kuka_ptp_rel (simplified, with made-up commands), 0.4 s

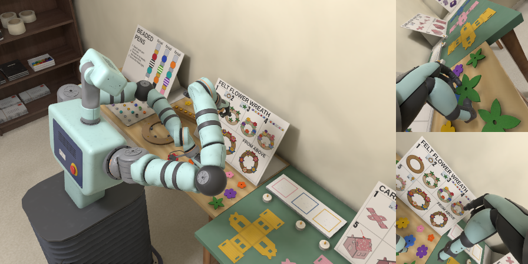R joints 95 97 -38 123 132 -112 90, 436 -282 360, 0 0 -100, 100 0 0, 61, tips 13 -11 103, 13 89 104, 5 37 63. L joints 98 8 -86 86 71 -49 53, 396 -240 41, 3 -7 -100, -30 95 -7, 18, tips 13 -17 90, 14 -58 92, 5 -36 60. Torso joints 174. Base. Camera -309 -1052 1253, 48 57 -66, 77 -64 0

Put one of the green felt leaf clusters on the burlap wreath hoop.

R: PTP_REL {A1 -0.08, A2 0.22, A3 0.10, A4 0.04, A5 0.06, A6 0.14, A7 -0.16}
L: PTP_REL {A1 -1.57, A2 14.19, A3 -0.88, A4 11.67, A5 -1.84, A6 0.70, A7 1.95}
L: GRIP(15.8)
